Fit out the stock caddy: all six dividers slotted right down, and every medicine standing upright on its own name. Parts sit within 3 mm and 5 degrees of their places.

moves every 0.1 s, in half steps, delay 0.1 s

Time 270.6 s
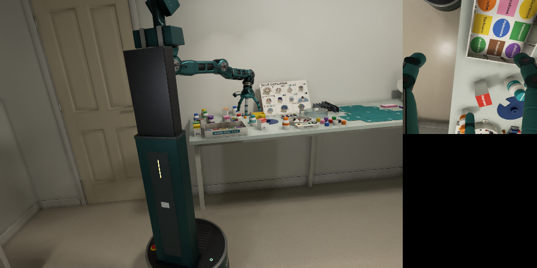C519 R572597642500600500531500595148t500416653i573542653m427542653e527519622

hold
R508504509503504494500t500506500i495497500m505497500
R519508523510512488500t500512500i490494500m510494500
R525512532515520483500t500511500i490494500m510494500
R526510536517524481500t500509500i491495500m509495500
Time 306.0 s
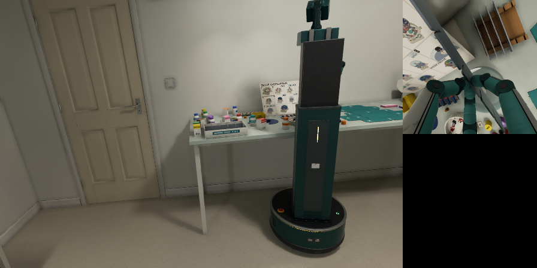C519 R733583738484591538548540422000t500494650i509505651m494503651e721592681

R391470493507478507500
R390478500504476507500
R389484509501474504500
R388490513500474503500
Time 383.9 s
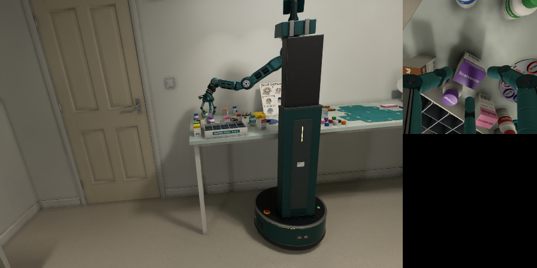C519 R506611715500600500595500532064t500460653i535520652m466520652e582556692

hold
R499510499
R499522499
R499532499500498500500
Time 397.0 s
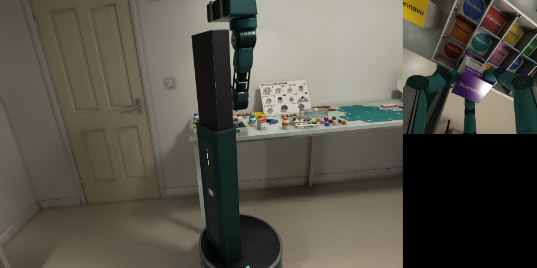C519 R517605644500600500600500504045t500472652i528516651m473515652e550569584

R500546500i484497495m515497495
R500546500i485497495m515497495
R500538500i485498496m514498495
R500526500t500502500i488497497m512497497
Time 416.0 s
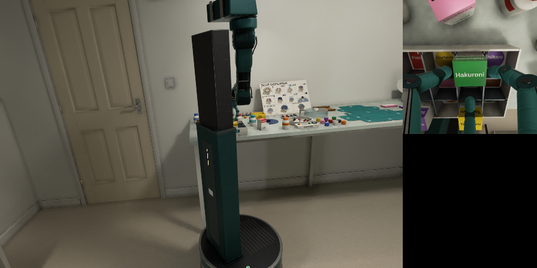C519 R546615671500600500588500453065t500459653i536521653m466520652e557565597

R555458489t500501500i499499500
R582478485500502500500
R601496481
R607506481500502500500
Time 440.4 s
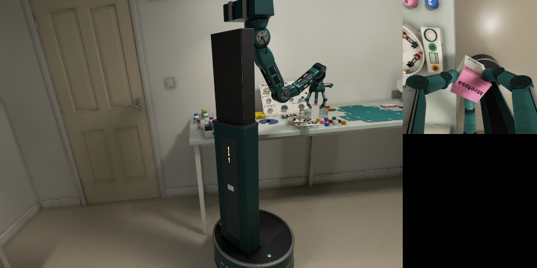C519 R678592619499600500455500411046t500470652i528516652m472516652e613563590

R575500457499538499500i485494495m514495496
R573498455499538499500i485494495m514495495
R575498454500540497500i485494495m514495495
R575500454500538497500i485494495m514495495
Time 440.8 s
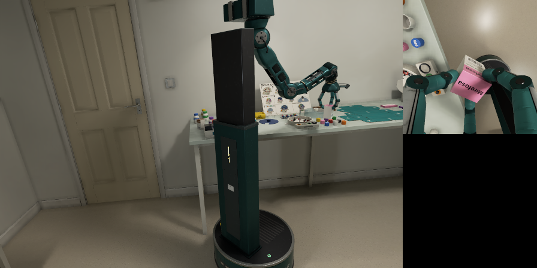C519 R695592610499600500431499427046t500470652i528516652m472516652e622558589

R573500455499538499500i485494495m514495495
R563500462499534499500i485494495m514495495
R550498472500526500500i485494495m514495495
R527498482500514500500i485494495m514495495
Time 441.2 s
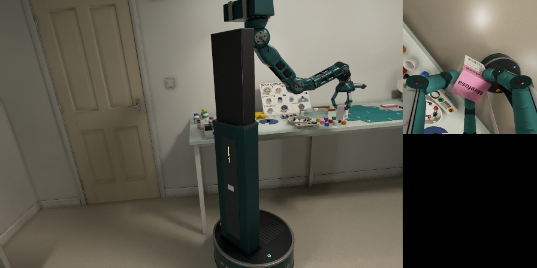C519 R710593601500600500414500449046t500470652i528516652m472516652e632551587

R510498493i485494495m514495495
Ri485494495m514495495
R499500501500500497500i485494495m514495495
R499500501i485494495m514495495
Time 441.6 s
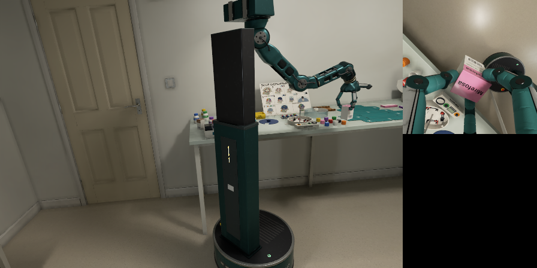C519 R714592598499600500411499455046t500470652i528516652m472516652e634549586

Ri485494494m514495495
Ri485494494m514495495
Ri485494495m514495495 B499500498
Ri485494495m514495495 B496500495
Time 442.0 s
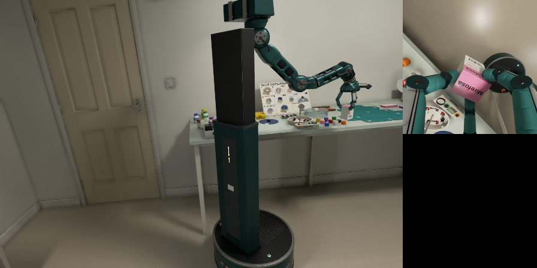C519 R714593598500600500411500455046t500470652i527516652m472516652e634549586

Ri485494495m514495495 B492500490
Ri485494495m514495495 B489500484
Ri485494495m514495495 B486500479
Ri485494495m514495495 B482500475
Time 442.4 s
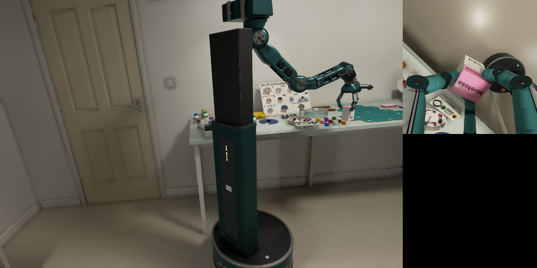C519 R712593591500600500409500458046t500470652i528516652m472516652e632549583

Ri485494495m514495495 B478501471
R499498499i485494495m514495495 B475501466
R497498497i485494495m514496495 B473501463
Ri485494495m514496495 B470501459
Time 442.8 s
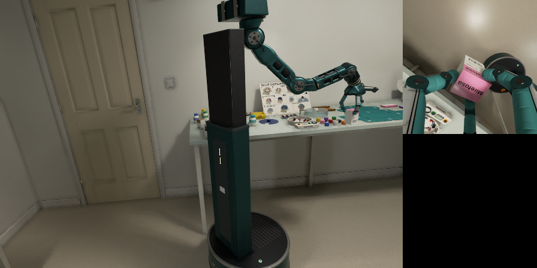C519 R706593572500600500406500466046t500470652i528516652m472516652e626549571

Rt500508497i485494495m514496495 B466502454
Ri485494495m514496495 B463502450
R497498497i485494495m514496496 B460502448
Ri485494495m514496496 B458502445
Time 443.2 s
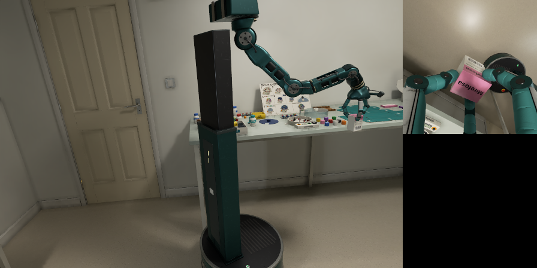C519 R693593543500600500402500479046t500470652i527516652m472516652e614549554

Ri485494495m514496496 B455503441
Ri485494495m515496496 B453503437
Ri485494495m515496496 B450503436
Ri485494495m515496496 B448504433
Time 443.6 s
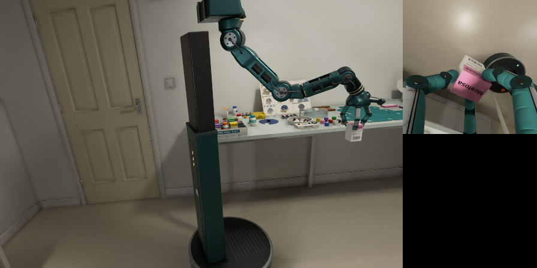C519 R669593508500600500400500497046t500470652i527516652m472516652e594549534

Ri485494495m515496495 B446504429
R497498500500502500500i485494495m515496495 B444504428
Ri485494495m515496495 B442504426
Ri485494495m515496495 B440505422
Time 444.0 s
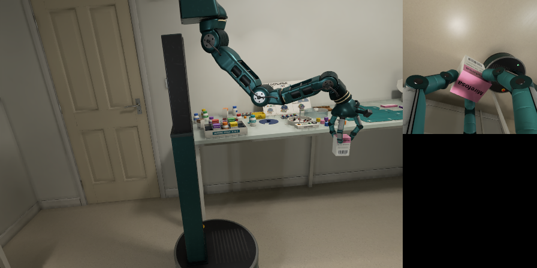C519 R634593473500600500402500520046t500470652i527516652m472516652e567549515

Ri485494495m515496495 B439505421
Ri485494495m515496495 B438505421
Ri485494495m515496495 B436505419
Ri484494495m515496495 B436506417
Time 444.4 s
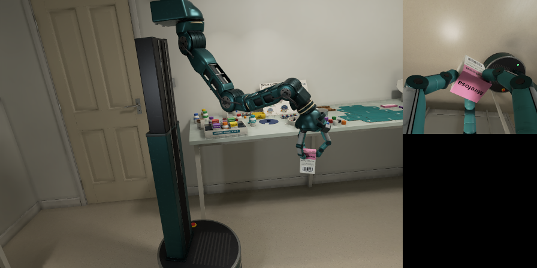C519 R586593443500600500410500543046t500470652i527516652m472516652e531549501

Ri484494495m515496495 B434506416
R499498501t500508498i484494495m515496495 B434506416
Ri484494495m515496495 B434506416
Ri484494495m515496495 B434506414
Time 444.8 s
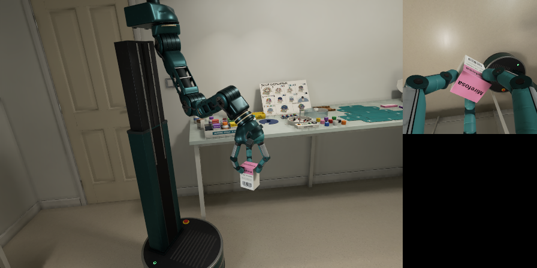C519 R528593426500600500424500565046t500470652i527516652m472516652e490549495

Ri484494494m515496495 B433506415
Ri484494494m515496495 B433506415
Ri484494494m515496495 B433506415
Ri485495495m515496495 B434506415
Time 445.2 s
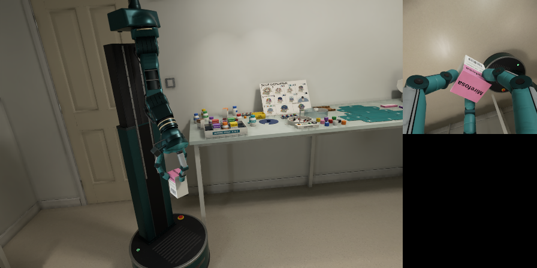C519 R466593424500600500444500583046t500470652i527516652m472516652e449549501

Ri485495495m515496495 B434506415
Ri485495495m515496495 B436506417
R503498503i485495495m515496495 B437506420
Ri485495495m515496495 B437506421
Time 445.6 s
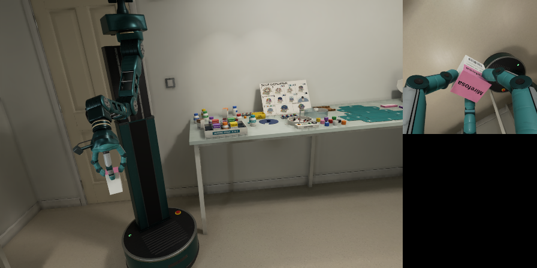C519 R407593439501600500467500594046t500470652i527516652m472516652e410549517

Ri485495495m515496495 B438506424
Ri485495495m515496495 B440505426
Ri485495495m515496495 B442505429
Ri485495495m515496495 B444505431
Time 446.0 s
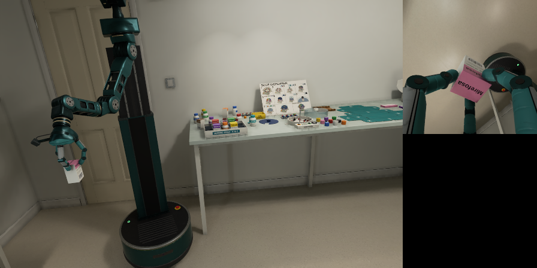C519 R357592466501600500491500600046t500470652i527516652m472516652e379549541

R504500499i485495495m515496495 B445504434
Ri485495495m515496495 B447504438
Ri485495495m515496495 B449503440
Ri485495495m515496495 B452503443
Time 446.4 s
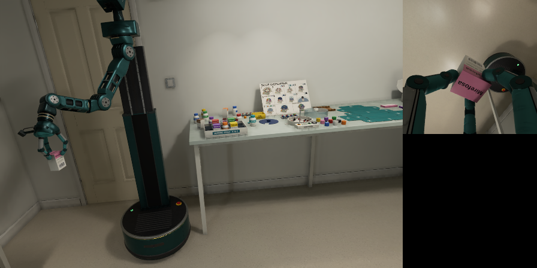C519 R320593499500600500513500599046t500470652i527516652m472516652e357549569

Ri485495495m515496495 B455503446
Ri485495495m515496495 B457502449
Ri485495495m515496495 B459502453
R503500497i485495495m515496495 B462502456
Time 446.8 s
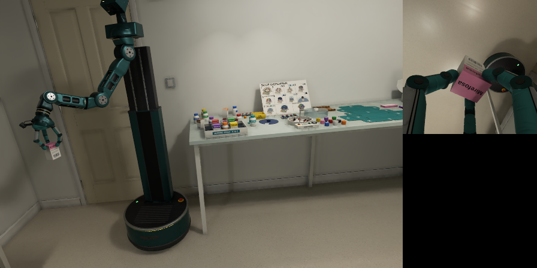C519 R295593532500600500531500595046t500470652i527516652m472516652e344549595

Ri485495495m515496495 B466501459
Ri485495495m515496495 B468501465
Ri485495495m515496495 B471501467
R503500497i485495495m515496495 B474501470
